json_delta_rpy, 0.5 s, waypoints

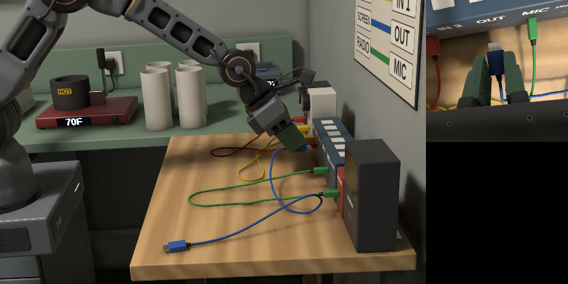R 659 -8 86, 57 -4 -82, -6 -100 0, 19. Camera 486 -998 442, 1 94 -33, 100 -4 -7

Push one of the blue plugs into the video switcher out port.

{"arm": {"position": {"x": 19.7, "y": -0.6, "z": -31.4}, "rotation": {"roll": -0.1, "pitch": -0.5, "yaw": 0.0}, "grip": 0.00}}
